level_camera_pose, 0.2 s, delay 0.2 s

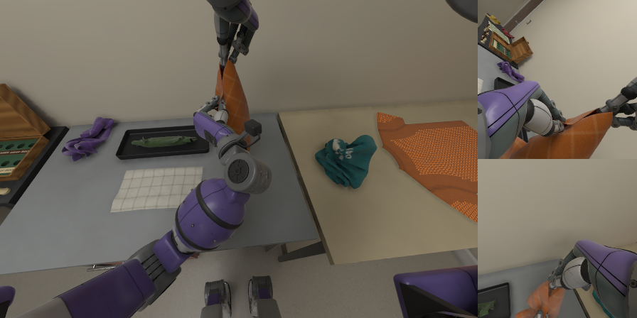R -29 168 392, -24 96 11, 58 6 81, 0, tips 17 43 126, 24 50 126, 6 48 127, -10 43 55. L -52 251 354, 17 6 98, 99 0 -17, 0, tips 13 -41 125, 22 -51 126, 6 -50 126, -10 -43 55. Base. Head -5 55. Camera 1340, 0 82 57, 100 0 0
R493542348476596511558506581000t500500500i500500500m500500500r500500500 L487563338517506598599500483000t500500500i500500500m500500500r500500500 B500500500 E500500

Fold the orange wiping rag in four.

Rt502533485i494484492m498485490r500499501 L487562338517505598599500483000t505470486i497516493m499516491r500501501
